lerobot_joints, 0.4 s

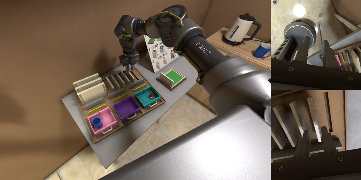R joints 93 14 -119 52 -69 20 124, 660 -246 94, -1 -1 -100, 12 -99 0, 24. L joints 151 52 -134 125 -77 32 -147, 400 385 347, 0 0 -100, 87 -50 0, 26. Torso joints 824. Base. Camera 118 -31 643, 55 -26 -79, -42 -91 0
{"right_j1.pos": 93.1, "right_j2.pos": 13.7, "right_j3.pos": -119.4, "right_j4.pos": 52.0, "right_j5.pos": -69.2, "right_j6.pos": 19.7, "right_j7.pos": 124.0, "right_grip.pos": 22, "left_j1.pos": 150.9, "left_j2.pos": 51.7, "left_j3.pos": -134.5, "left_j4.pos": 125.1, "left_j5.pos": -76.9, "left_j6.pos": 31.9, "left_j7.pos": -147.0, "left_grip.pos": 23, "t1.pos": 824.5, "forward.pos": 0.0, "left.pos": 0.0, "turn_left.pos": 0.0}

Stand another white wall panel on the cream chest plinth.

{"right_j1.pos": 92.7, "right_j2.pos": 13.8, "right_j3.pos": -119.3, "right_j4.pos": 52.0, "right_j5.pos": -68.8, "right_j6.pos": 19.4, "right_j7.pos": 124.0, "right_grip.pos": 22, "left_j1.pos": 150.8, "left_j2.pos": 51.7, "left_j3.pos": -134.5, "left_j4.pos": 125.0, "left_j5.pos": -76.9, "left_j6.pos": 31.9, "left_j7.pos": -147.1, "left_grip.pos": 23, "t1.pos": 824.4, "forward.pos": 0.0, "left.pos": 0.0, "turn_left.pos": 0.0}
